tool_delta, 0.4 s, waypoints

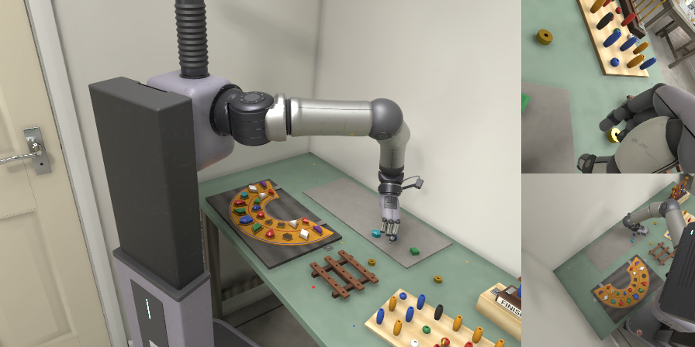R 378 704 912, 3 100 -1, -21 0 -98, 17, tips 12 18 104, 13 60 105, 5 36 62, -8 34 55. Base. Camera 1527, 1 49 87, 100 -1 0

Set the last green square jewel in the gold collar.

R576495517501496463499t500500500i500500500m500500499r500500499 B500500500
